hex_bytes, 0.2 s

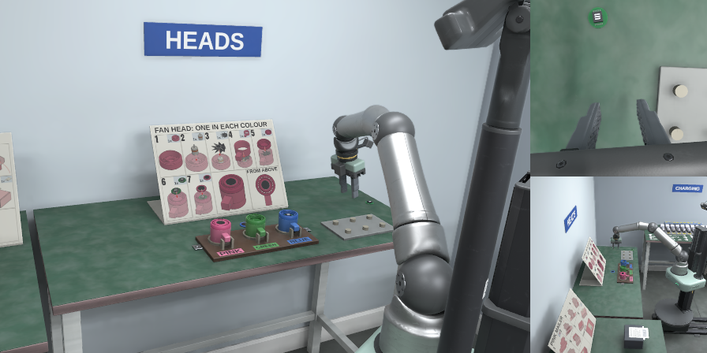R 312 573 1585, 19 97 13, 57 0 -82, 41. Base. Camera 644, 2 32 95, 100 -6 0

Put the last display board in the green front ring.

A2E7A38C581783D7B5A10800800800
